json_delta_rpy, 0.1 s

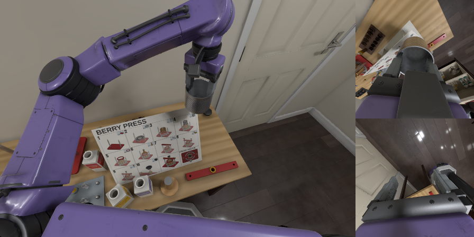R 450 -671 353, 0 1 -100, -100 6 0, 94. L 468 -30 402, 0 0 -100, -47 -88 0, 62. Base. Head 6 54. Camera 123 6 722, 58 6 -81, 10 -100 0

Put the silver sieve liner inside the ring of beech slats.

{"left": {"position": {"x": -6.2, "y": 28.4, "z": -3.4}, "grip": 0.69}}
